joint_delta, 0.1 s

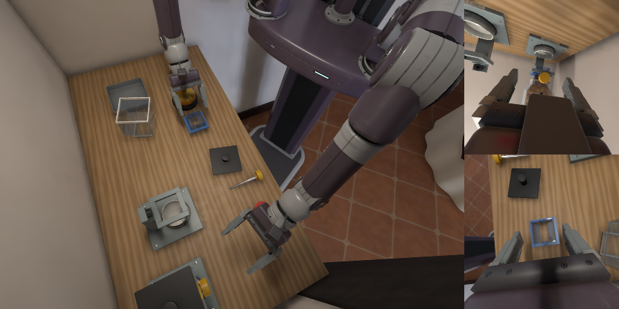R joints 33 37 47 95 81 35 2, 364 -236 102, 25 52 -82, 90 -44 -1, 80. L joints 4 49 32 80 153 35 11, 632 171 157, 76 -21 -62, 26 96 0, 94. Torso joints 825. Base. Camera 703 151 757, -39 -23 -89, -62 78 7

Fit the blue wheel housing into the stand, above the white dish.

R484530519463537498481500 L500501500499500500500500
